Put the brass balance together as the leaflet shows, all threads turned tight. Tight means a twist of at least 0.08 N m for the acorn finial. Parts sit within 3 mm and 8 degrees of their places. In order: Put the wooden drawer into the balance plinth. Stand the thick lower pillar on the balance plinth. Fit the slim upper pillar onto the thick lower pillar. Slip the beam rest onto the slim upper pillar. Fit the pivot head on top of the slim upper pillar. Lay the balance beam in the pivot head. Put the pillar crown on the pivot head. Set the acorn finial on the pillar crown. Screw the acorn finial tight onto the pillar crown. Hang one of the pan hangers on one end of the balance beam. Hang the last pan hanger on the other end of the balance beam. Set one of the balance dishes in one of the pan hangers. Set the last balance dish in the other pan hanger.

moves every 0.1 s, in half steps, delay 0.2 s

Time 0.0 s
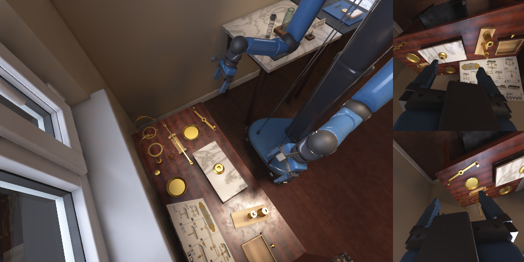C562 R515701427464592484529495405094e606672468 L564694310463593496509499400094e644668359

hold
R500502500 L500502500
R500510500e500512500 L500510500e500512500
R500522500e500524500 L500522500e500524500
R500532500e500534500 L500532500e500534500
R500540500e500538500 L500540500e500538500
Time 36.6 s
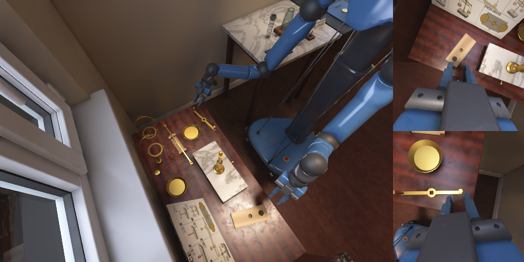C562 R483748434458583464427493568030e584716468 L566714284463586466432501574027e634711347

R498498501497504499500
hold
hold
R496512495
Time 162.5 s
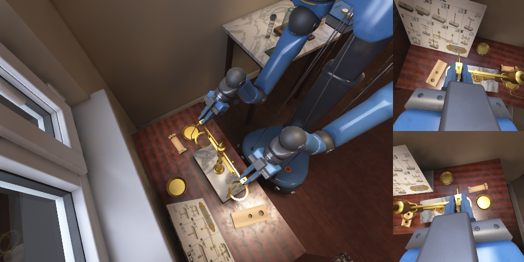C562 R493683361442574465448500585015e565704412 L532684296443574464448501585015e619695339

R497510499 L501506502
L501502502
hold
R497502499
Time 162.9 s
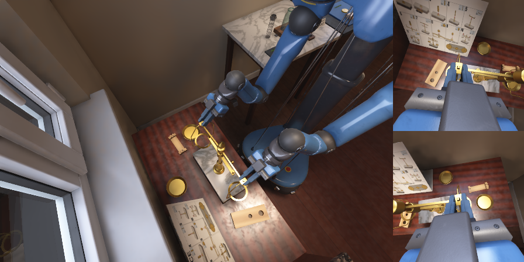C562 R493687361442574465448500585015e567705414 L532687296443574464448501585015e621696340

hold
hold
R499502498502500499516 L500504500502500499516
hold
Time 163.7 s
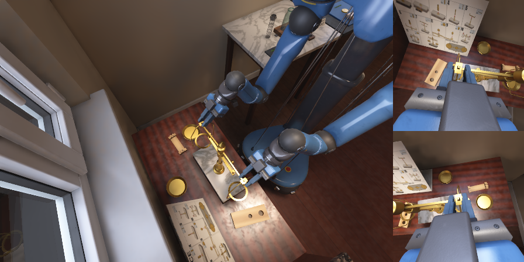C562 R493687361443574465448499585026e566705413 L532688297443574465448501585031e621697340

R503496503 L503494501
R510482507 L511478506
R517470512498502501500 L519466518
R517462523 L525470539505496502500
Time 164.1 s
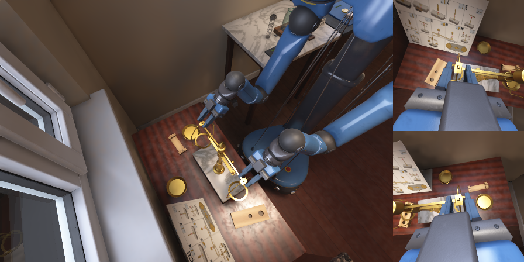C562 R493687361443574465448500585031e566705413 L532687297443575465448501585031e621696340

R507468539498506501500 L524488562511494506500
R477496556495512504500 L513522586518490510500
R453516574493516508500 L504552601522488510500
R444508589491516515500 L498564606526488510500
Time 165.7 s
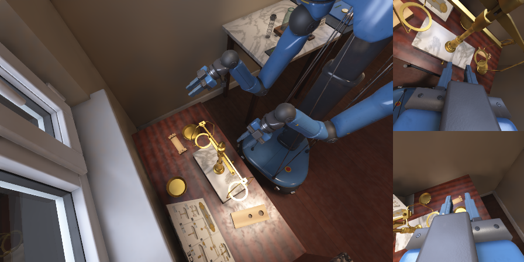C562 R478680399421556474469500595031e572710430 L537705343437576481436464568031e638708358

B505475503
B507463504
B507461504
B505467504
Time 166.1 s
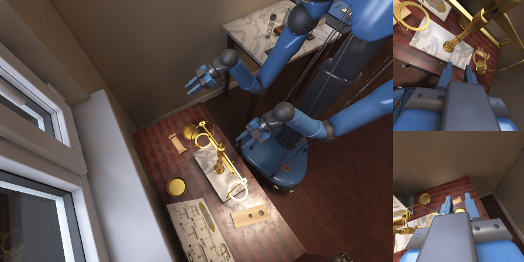C562 R476678401421555474469499595031e567710432 L534705345437575481436463567031e634708361

B503481503
hold
hold
hold
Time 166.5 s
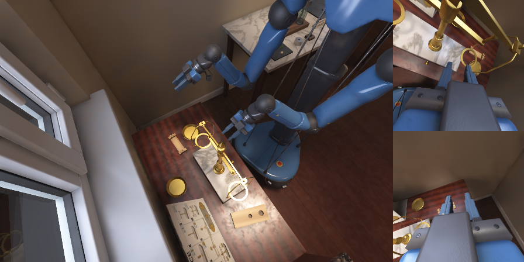C562 R461681410422556473467501595031e556709440 L520706355438576479434465567031e623708369

hold
hold
hold
hold
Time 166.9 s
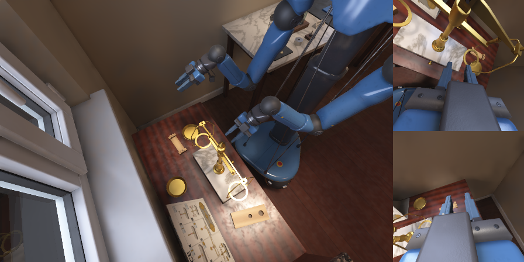C562 R465679406421555473467499594031e557709439 L524705351437575480435464566031e624708369

hold
hold
hold
R498504501 L498504501
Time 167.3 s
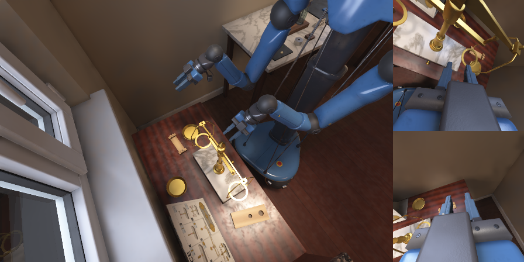C562 R463680408422556473467500595031e556710440 L522705353438576480435464567031e624708369

R497518503e500516500 L497516503e500516500
R499534503e500534500 L499532503e500534500
R500544500e503544501 L502544499e502544499
R501550497e508544503 L501550497e506544499
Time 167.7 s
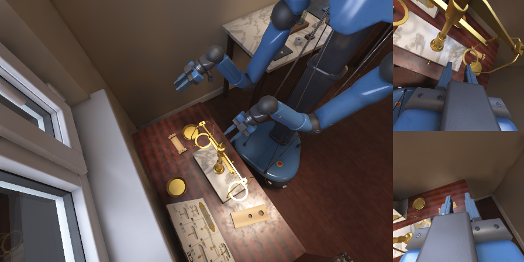C562 R463681408421556473467500595031e557711440 L523707353438576480435464567031e624709369

R502546499e505542502 L501548497e504542500
R502538499e500540500 L500540500e500540500
R500538500e497540499 L499538503e498540501
R500536500e495540498 L501536502e496540500
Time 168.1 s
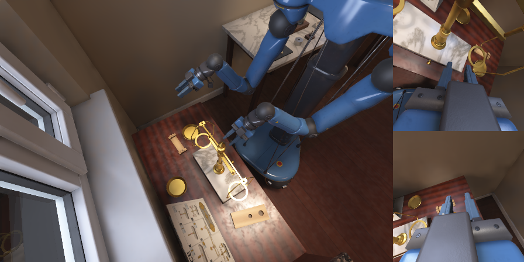C562 R463692408422556473467500595031e558721440 L523718353438576480435464567031e625718369

R500524500e488536497 L500524500e493536499
R500510500
L500500500
hold
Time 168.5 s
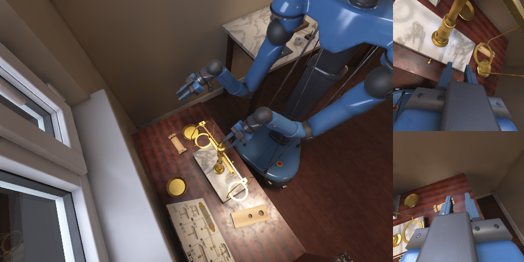C562 R463699408421556473467500595031e556729440 L523725353438576480435464567031e624727369

hold
hold
R500500500 L499510516505498502482
L494520536513494505500
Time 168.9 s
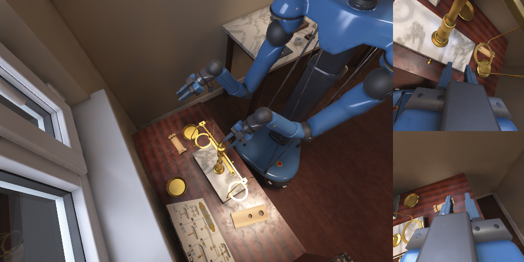C562 R463699408421556473467500595031e556729440 L523725353438576480435464567031e624727369

L483534558523488507500
L473544576530484508500
L461552584535482510500
L449554580538480511500
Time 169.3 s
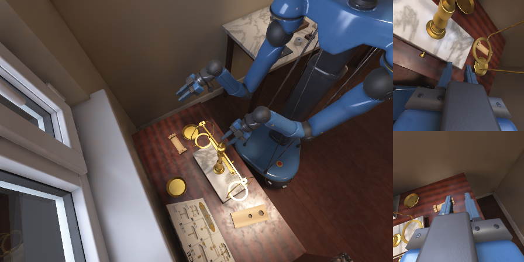C562 R463699408421556473467500595031e556729440 L521730360436575484433456559031e626728370

L436554573539480509500
L430552567541480508500
L427548557538480507500
L430542545533484505500
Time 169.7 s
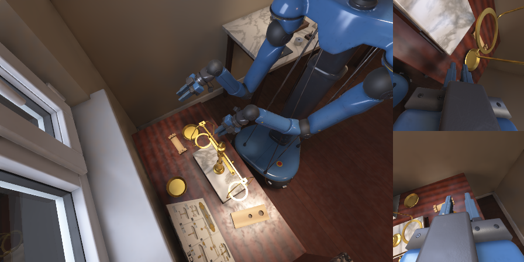C562 R463699408421556473467500595031e556729440 L510741378433574495429438534013e623727374

L444530532524488504500
L464518518515492504500
L482506508508496503500
hold
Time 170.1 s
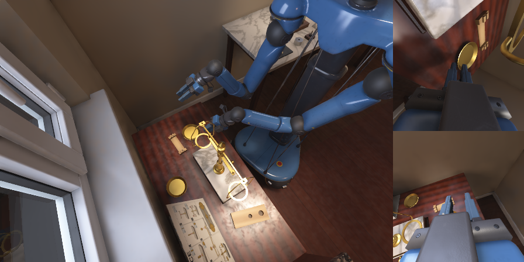C562 R463699408421556473467500595031e556729440 L495751388430572503429430509013e614723376

hold
hold
L490512498
L479526497
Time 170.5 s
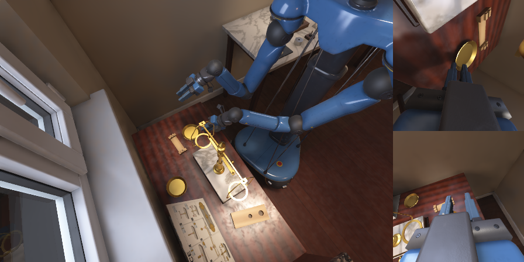C562 R463699408421556473467500595031e556729440 L493752389429571505430429505013e613722376

L475530498
L478530501
L483524501
L489518501
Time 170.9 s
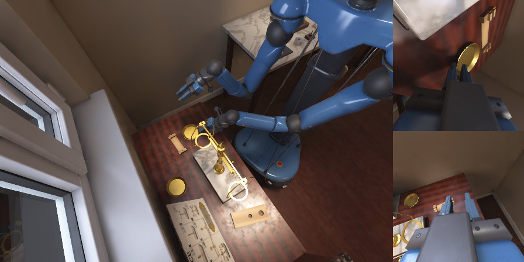C562 R463699408421556473467500595031e556729440 L488757389429571505430429505013e610721377

L496508500
L497502499
hold
hold
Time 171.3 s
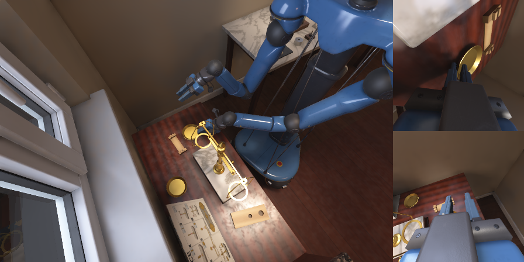C562 R463699408421556473467500595031e556729440 L486761389429570505430429505013e607719377

R500500500500500500482 L503500501500500500487
hold
hold
hold
hold
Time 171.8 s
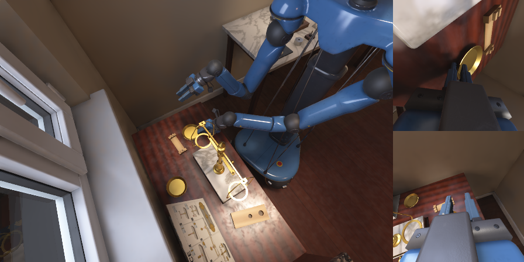C562 R463700408421556473467500595031e556729440 L486761389429571505430429505013e607719377

hold
R501500497502498499500 L500496500
R499510483508490499500 L500478500
R496522462516480497500 L504456498
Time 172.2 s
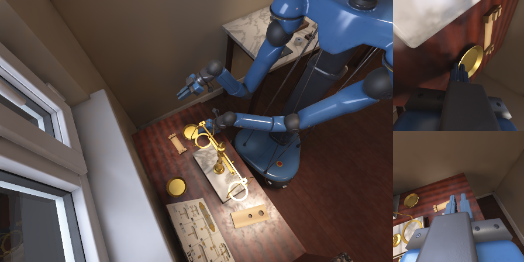C562 R463700408421556473467500595013e556729440 L486761389429570505430429505003e607719377

R492536435525466497500 L521440488500500500500
R490548415535452499500 L545434477
R489556404540442501500 L573440462500498500500
R489558399541434503500 L597454447500496500500
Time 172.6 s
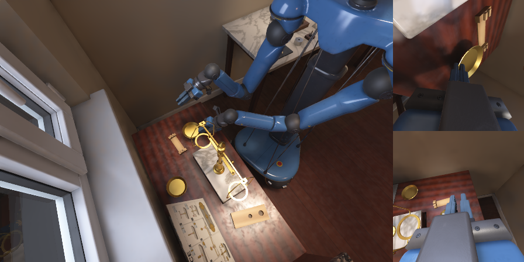C562 R463703402426560469457492590013e554729438 L487754389430571505429429505003e609720376

R491558403538430507500 L606466439500496500500
R492556409536428512500 L606474434500496500500
R491556414532428516500 L605482432
R492554416528426518500 L605486430500500500500
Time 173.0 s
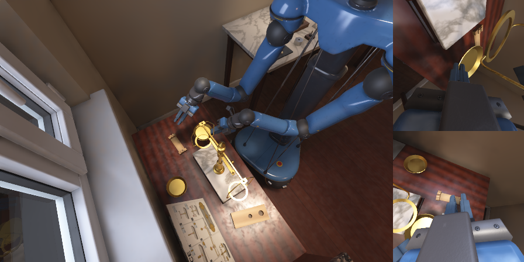C562 R460717378444571457420466549013e548726432 L508742377430571503429429503003e624728372

R493552417525426521500 L598480427500502500500
R493550417520426524500 L591472421500504500500
R495550421516424526500 L580460420
R496550425512424527500 L568454423500502500500
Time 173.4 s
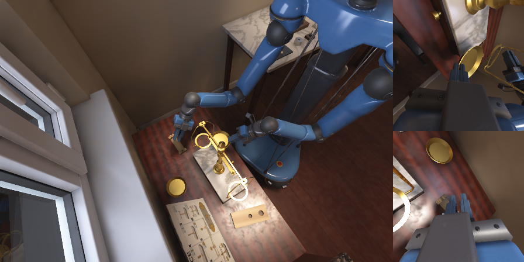C562 R458730359461575447414449491013e542722426 L531738362430571503429429503003e642732369

R499552426507426530500 L550460440
R503550428503428531500 L530472460
R505546434500432533500 L513484481
R505540443498440529500 L504496494
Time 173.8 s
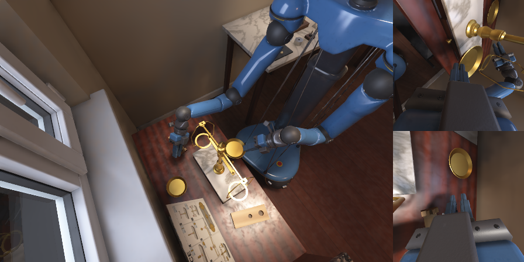C562 R457740344477575438440439448013e535716420 L545730347430571505429429504003e648733368

R503530459497458521500
R502516475496474515500
R502508490497488508500
R499500498
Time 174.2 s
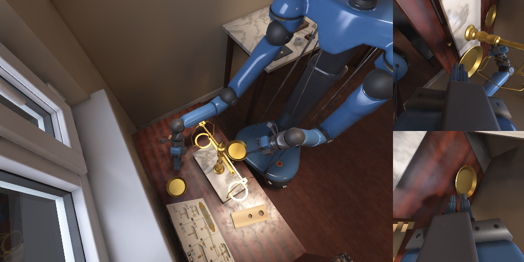C562 R458751329494572430489430429013e529708414 L547727344430571505429430504003e647733367

R498498501500500500500
L500498500
hold
hold
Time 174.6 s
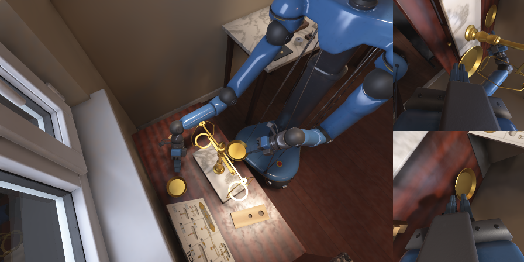C562 R458752327495570429495429430013e528707413 L547727344430571505429430504003e647733367

hold
R500512491
R498526481
R498532477
R498532477
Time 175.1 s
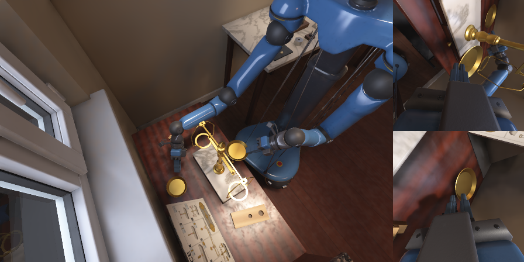C562 R458752327495571429495429430013e527706412 L547727344430571505429430504003e647733367

R498526481
R499518487
R501510493
hold
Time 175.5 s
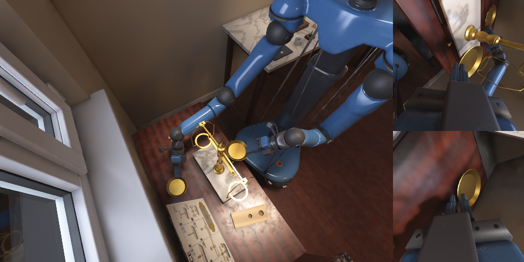C562 R457760322495571429495429430013e524701408 L547727343430571505429430504003e647733367

hold
hold
R501500502500500500487
hold
hold
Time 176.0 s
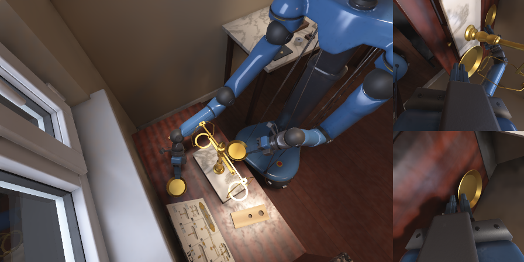C562 R458761321495571429495429430013e523700407 L547727344430571505429430504003e647733367

R500498500
hold
hold
R500490500 L507496492498502501500
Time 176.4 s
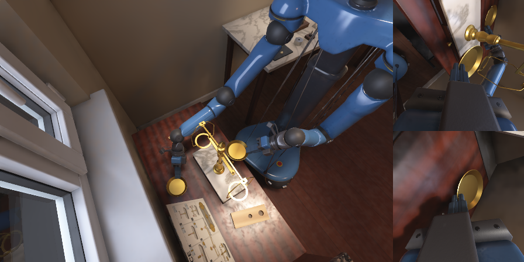C562 R458761321495570429495429430004e524700407 L547727344430571505429430504003e647733367

R500474500 L521492475
R499456507 L539488451501502502500
R500446520500502500500 L559482427500504500500
R500446544500508500500 L574480416
